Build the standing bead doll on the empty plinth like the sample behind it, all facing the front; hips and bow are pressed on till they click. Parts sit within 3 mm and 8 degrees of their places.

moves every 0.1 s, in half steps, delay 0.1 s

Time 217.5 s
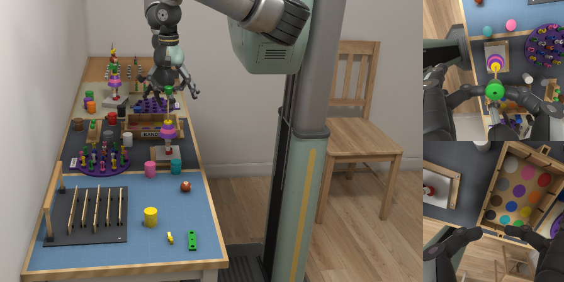C527 R465655618500600499447501585031t500475629i523602629m500523631r477602629e449545679 L473626578502600495400502503020t500521629i523421645m500484630r477416643e465525515

L502506498
L502504498
L502502498
hold
hold
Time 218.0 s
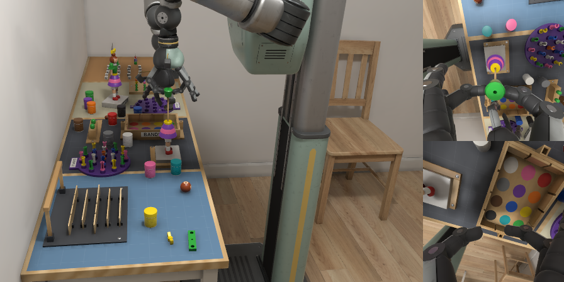C527 R465655618500600499447501585031t500475629i523603629m500523631r477602629e449545679 L473627578502600495400503503020t500521629i523421645m500484630r477416643e465526515

L502516498498500502500
L502536500
L502550500e488528515
L502556498t500495498i500501500
L502558498
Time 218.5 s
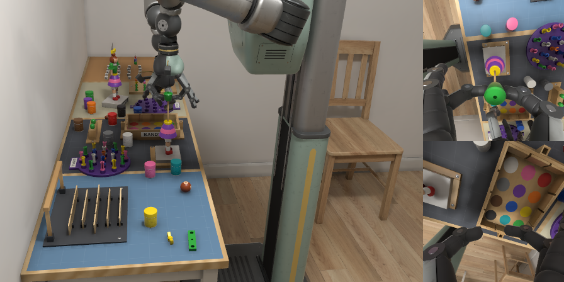C527 R465655618500600499447501585031t500475629i523603629m500523631r477602629e449545679 L473636578502600493400502503017t500520629i523421645m500486629r477416643e462532519

L503554496m500504499
L504540499
L502526498m500505499
L503512496
hold
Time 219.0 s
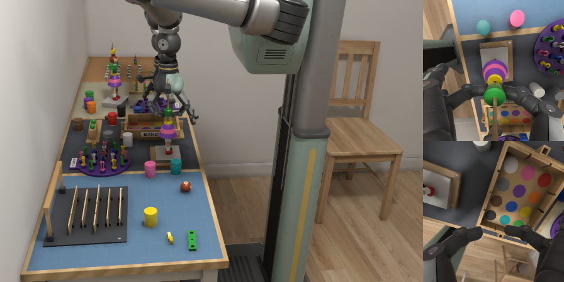C527 R465655618500600499447501585031t500475629i523603629m500523631r477602629e449545679 L473647578502600493400502503016t500519628i523422645m500486630r477416643e460539520

hold
Lt500497499m500504499r500496498
L502500498t500499500m500501500r500499499
Lt500501500m500499500r500501500
Lr500501501
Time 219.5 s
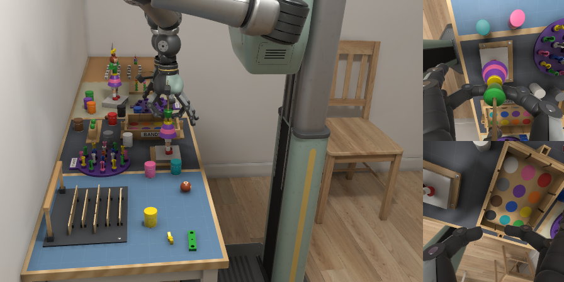C527 R465655618500600499447501585031t500475629i523603629m500523631r477602629e449545679 L473648578502600493400502503018t500520629i523422645m500485630r477416643e460539520

Lt500501500
Lt500501500m500499500
R502498498 Lt500504500i500495498m500495500r500498499
L502496498t500508500i500489494m500491500r500492495
L502482498t500509501i500486492m500490500r500491494
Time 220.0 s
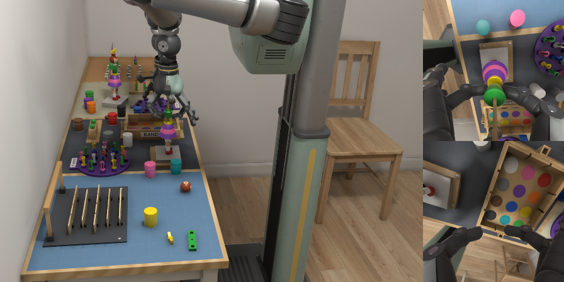C527 R465655618500600499447501585031t500475629i523603629m500523631r477602629e449545679 L473648578502600493400502503025t500523629i523418643m500481630r477413641e460539520

L502464498502498500500i500486492m500493500r500488491
L502442498504498501500t500502500i500488492
L504428499506500501500i500489492r500495496
L505422497506502503500i500494495r500496497e520446468
L503426496506500503500i500496497r500496497e522448469
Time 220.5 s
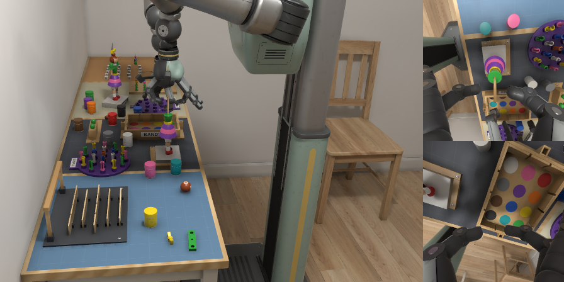C527 R465655618500600499447501585031t500475629i523603629m500523631r477602629e449545679 L473632577501600497400501503037t500528628i523401633m500474630r477404635e464528514

L502442498i500496497
L502462498502500500500r500496496
L502482498
L500494500502500500500r500496496
Li500498498r500496496
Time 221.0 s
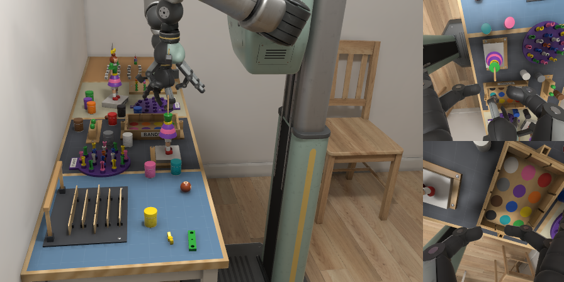C527 R465655618500600499447501585031t500475629i523603629m500523631r477602629e449545679 L473623578500600500400500502037t500528629i523399631m500474630r477402633e467523510

Lr500496496
L504498499 B499501500
B495508500
B488521500
Lr500496496 B481534501
